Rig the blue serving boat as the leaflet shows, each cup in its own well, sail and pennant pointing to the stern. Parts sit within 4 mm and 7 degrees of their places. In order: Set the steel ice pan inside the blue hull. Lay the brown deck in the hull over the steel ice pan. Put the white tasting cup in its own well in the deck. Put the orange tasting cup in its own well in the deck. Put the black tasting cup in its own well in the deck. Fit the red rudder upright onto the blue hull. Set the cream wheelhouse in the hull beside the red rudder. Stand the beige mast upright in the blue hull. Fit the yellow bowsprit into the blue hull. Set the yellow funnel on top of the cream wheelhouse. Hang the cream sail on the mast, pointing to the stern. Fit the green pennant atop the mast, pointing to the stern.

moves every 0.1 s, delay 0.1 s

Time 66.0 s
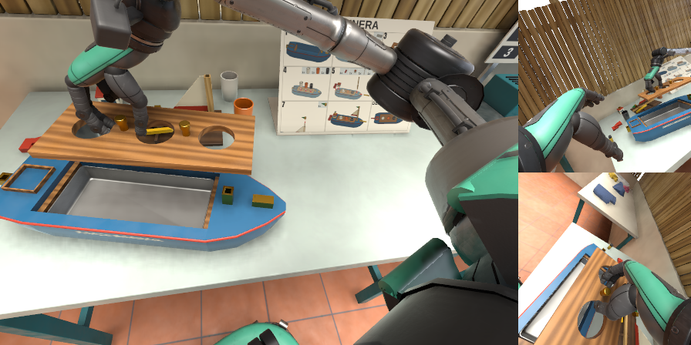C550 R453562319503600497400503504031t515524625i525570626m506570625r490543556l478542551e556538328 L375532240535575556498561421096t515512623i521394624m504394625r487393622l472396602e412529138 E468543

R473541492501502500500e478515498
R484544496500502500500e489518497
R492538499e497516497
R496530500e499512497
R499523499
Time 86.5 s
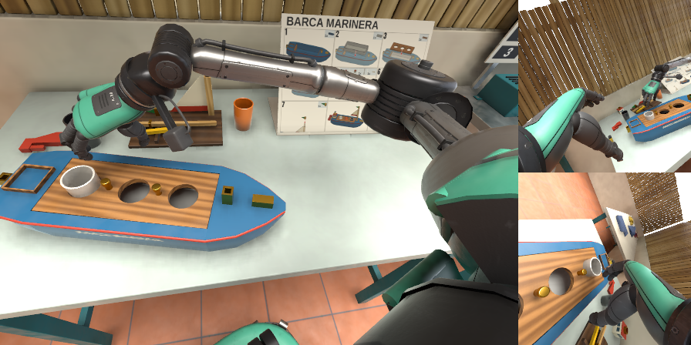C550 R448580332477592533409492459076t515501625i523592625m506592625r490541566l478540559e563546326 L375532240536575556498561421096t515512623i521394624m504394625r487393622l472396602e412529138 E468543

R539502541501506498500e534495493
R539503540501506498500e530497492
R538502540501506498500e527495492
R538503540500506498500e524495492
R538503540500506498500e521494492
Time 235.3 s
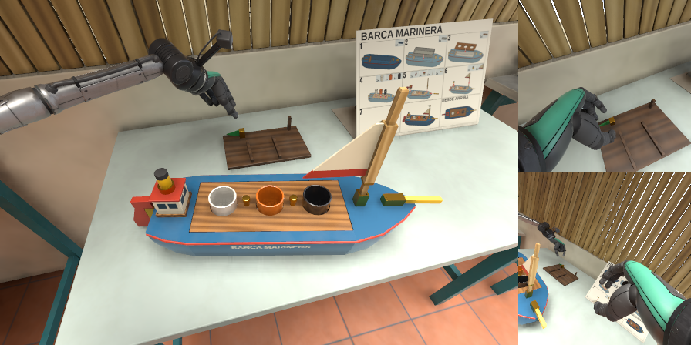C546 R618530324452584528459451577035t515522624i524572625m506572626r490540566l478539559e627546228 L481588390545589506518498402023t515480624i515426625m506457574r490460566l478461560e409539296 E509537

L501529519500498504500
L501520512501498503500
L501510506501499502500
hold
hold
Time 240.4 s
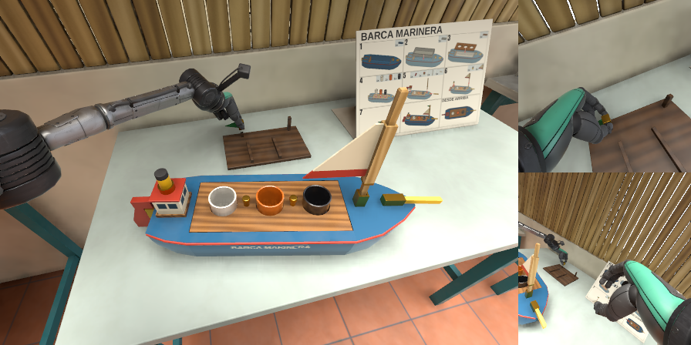C546 R618531324452584527459451577035t515522624i524572625m506572626r490540566l478539559e627546228 L484604399539592507521499402002t515465624i515439625m506455563r490458557l478459551e424546301 E509537

L515473480500501500500e488486498
L519467475500502500500e488483498
L522462472501503499500e488483497
L523460470
L524460469500503500500
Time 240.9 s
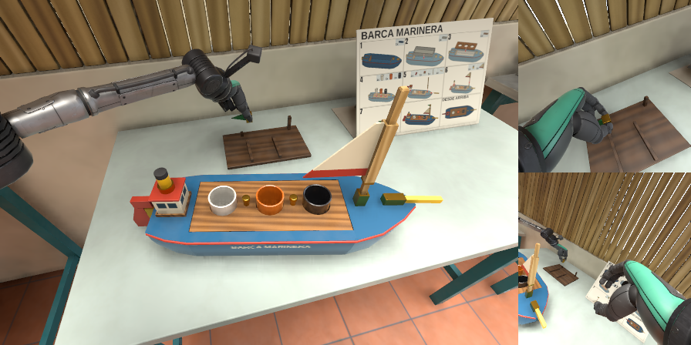C546 R618530324452584527459451577035t515522624i524572625m506572626r490540566l478539559e627546228 L493588387540591507518500402002t515465624i516439625m506455563r490458556l478459551e417538300 E509537

L525460468500503500500
L525461467500503500500
L526462467500503500500e502483501
L526463466500503500500e504482501
L527464465500503500500e507483502
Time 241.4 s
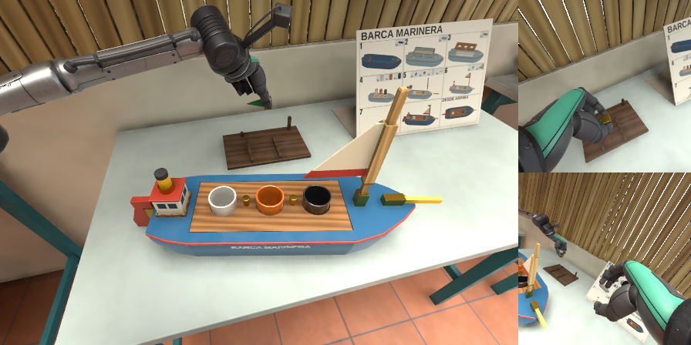C546 R618530324452583527459451577035t515522624i524572625m506572626r490540566l478539559e627546228 L505570373540591507514501401002t515465624i516439625m506455563r490458556l478459551e416532300 E509537

L527463465500503499500e509482502
L527465465500503499500
L527464466501503500500
L527467465500503500500
L528467464500503500500
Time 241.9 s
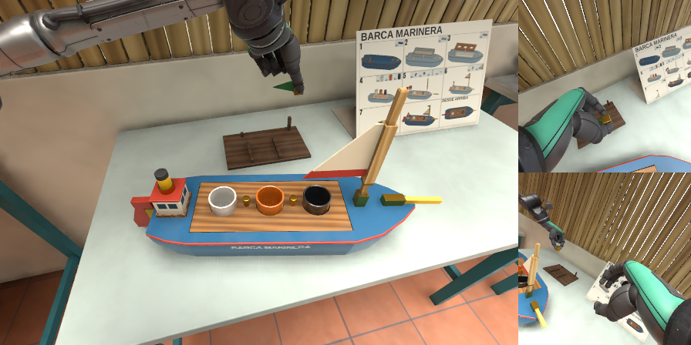C546 R618531324452584527459451577035t515522624i524572625m506572626r490540566l478539559e627546228 L520550353541591506509503400002t515465624i516439625m506455563r490458556l478459551e423522301 E509537

L528468463500504500500
L529469462501504500500e520480501
L529471462501503499500e523478500
L529472462501503500500
L529474462501503500500
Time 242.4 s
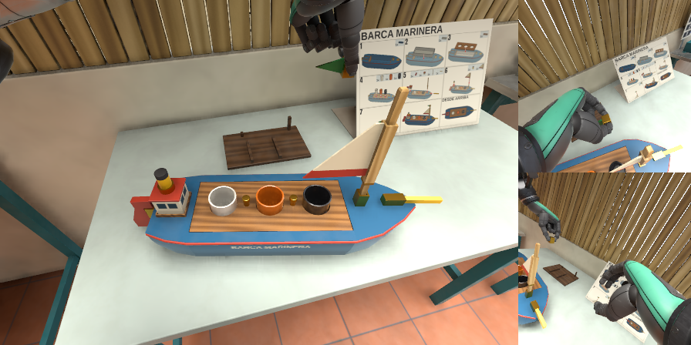C546 R618530324452584527459451577035t515522624i524572625m506572626r490540566l478539559e627546228 L534535336542590505504504400002t515465624i516439625m506455563r490458556l478459551e432513302 E509537

L525481467500503500500
L520490474500502499500
L511501486
L504510494500501500500
L500510499
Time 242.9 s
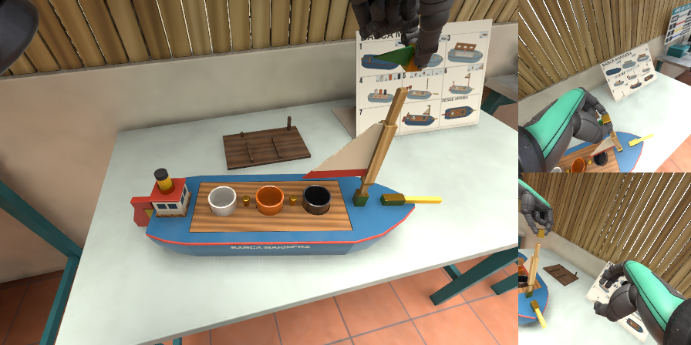C546 R618531324452584527459451577035t515522624i524572625m506572626r490540566l478539559e627546228 L545528322543590505500505400002t515465624i516439625m506455563r490458556l478459551e442508301 E509537

hold
hold
hold
Lt504475489m500500499r500499500
hold
hold
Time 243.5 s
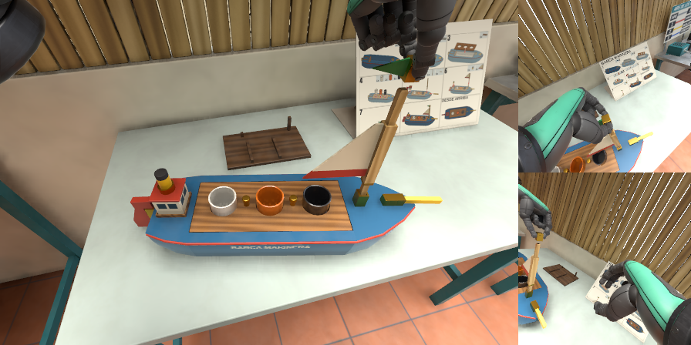C546 R618531324452584527459451577035t515522624i524572625m506572626r490540566l478539559e627546228 L545530321543590504500505400002t515465623i516439625m506455563r490457556l478459551e442509302 E509537

L500502501499499500500
L500505501498498501500
L500506501498497502500
L500506500498498502500
L500506500
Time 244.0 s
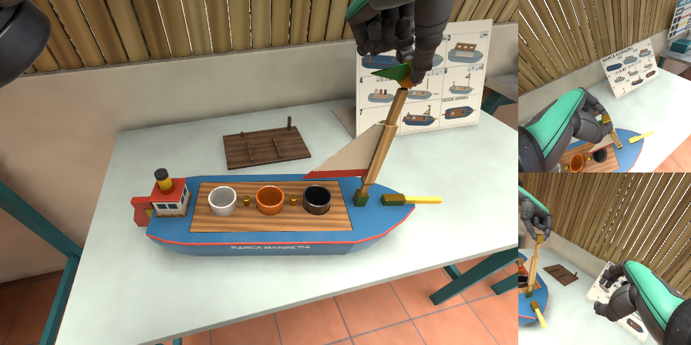C546 R618531324452584527459451577035t515522624i524572625m506572626r490540566l478539559e627546228 L545532322541591503502502400002t516465623i516439625m506455562r490457556l478459550e443509302 E509537

L500507500
L500506500
L500506500
L500506500e498500500
L500506500e498500500
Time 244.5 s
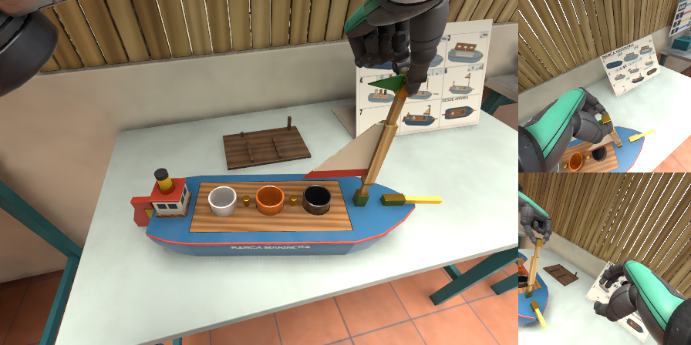C546 R618531324452584527459451577035t515522624i524572625m506572626r490540566l478539559e627546228 L546536322541591503503502400002t516465623i516439625m506455562r490457556l478459550e444510302 E509537

L499505499e498500500
L500506499
L503504500500500501500
L506502500500500503500
L508500500500500504500
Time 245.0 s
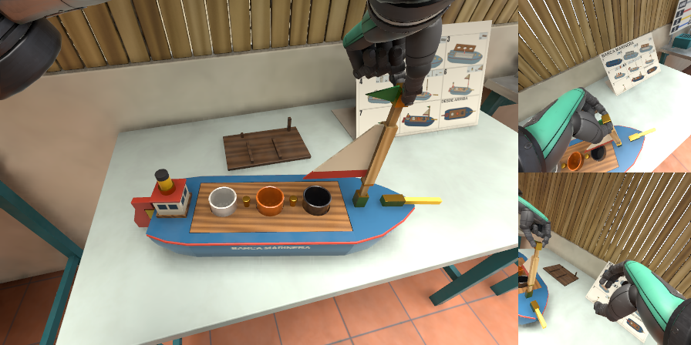C546 R618531324452584527459451577035t515522624i524572625m506572626r490540566l478539559e627546228 L547539322539592503503502400002t516465623i516439625m506455562r490457556l478459550e445511302 E509537

L508499499500500504500
L508499499500500504500
L507499499501499503500
L505499500501500502500
L502499500500500501500
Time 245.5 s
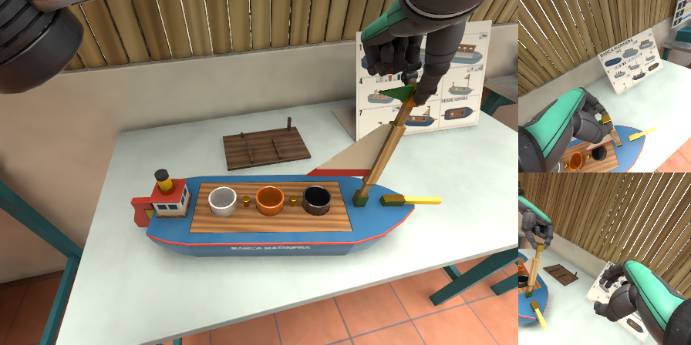C546 R618531324452584527459451577035t515522624i524572625m506572626r490540566l478539559e627546228 L550539322533594503503502400002t515465623i516439625m506455562r490457556l478459550e450509302 E509537

hold
hold
L499500500500500499500
L497500500500500498500
L496499500500500498500
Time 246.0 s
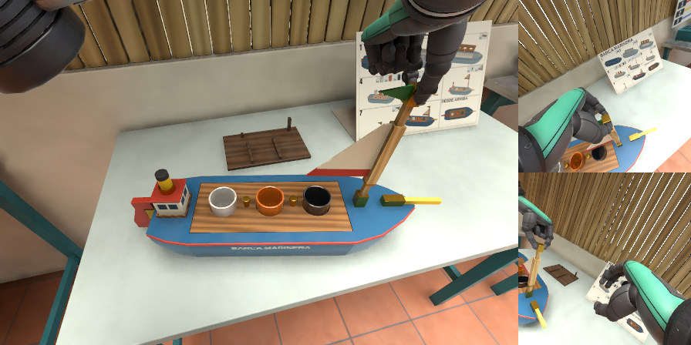C546 R618531324452584527459451577035t515522624i524572625m506572626r490540566l478539559e627546228 L549539322534594503503502400002t516465623i516439625m506455562r490457556l478459550e450509302 E509537

L495499499500500498500
L495500499500500498500
L495500500500500498500
L497499500500500498500
L499499500
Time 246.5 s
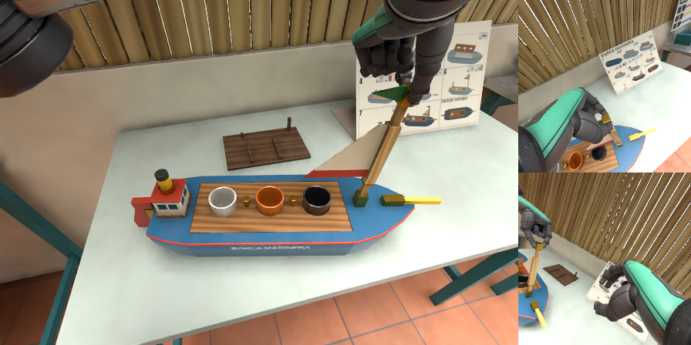C546 R618531324452584527459451577035t515522624i524572625m506572626r490540566l478539559e627546228 L548539322537593503503502400002t516465623i516439625m506455562r490457556l478459550e447510302 E509537

hold
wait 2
Lt502487496i502513496
Lt499500500i500501500
Lt500501500i500499500
Lt500501500i500499500
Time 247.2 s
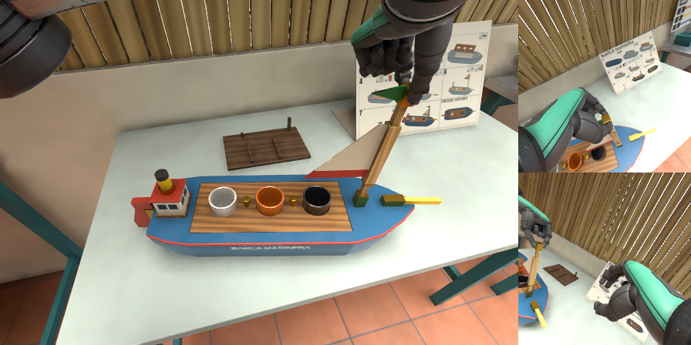C546 R618531324452584527459451577035t515522624i524572625m506572626r490540566l478539559e627546228 L548539322538593503503502400004t516466624i515438625m506455562r490457556l478459550e447510302 E509537

Lt500501500i500498500
Lt500502500i500498500
Lt500511500i500491500m500501504r500502503l501502502
Lt500510500i500492500r500501503l501502505
Li500495500m500501509r500502507l500501504
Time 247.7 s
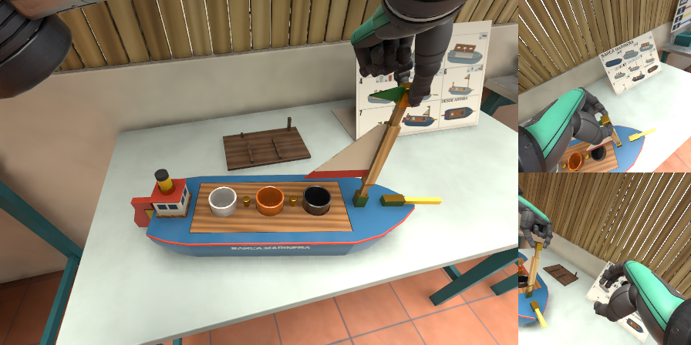C546 R618531324452584527459451577035t515522624i524572625m506572626r490540566l478539559e627546228 L548539322538593503503502400014t515473624i515432625m506456564r490458557l479460552e447510302 E509537

Lm500501507r500500504l500501506
Lm500500506r500501502
Lr500500502l501500504
Lm500499502
Lr500500502
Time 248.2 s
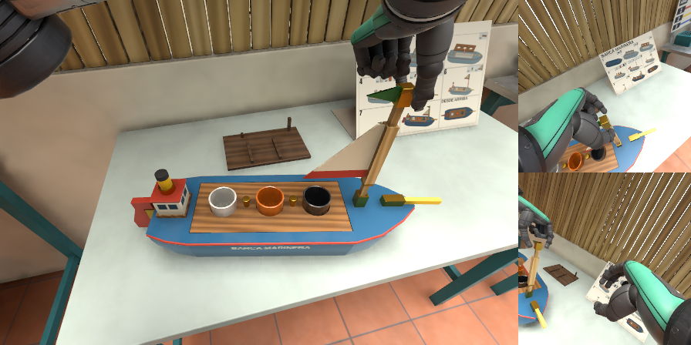C546 R618531324452584527459451577035t515522624i524572625m506572626r490540566l478539559e627546228 L548539322538593503503502400020t515478624i515429625m506457573r490459563l479461559e447510302 E509537

L499496500r500500502
L497490500
L496483499r500501501
L495479499r500501501
L495479499
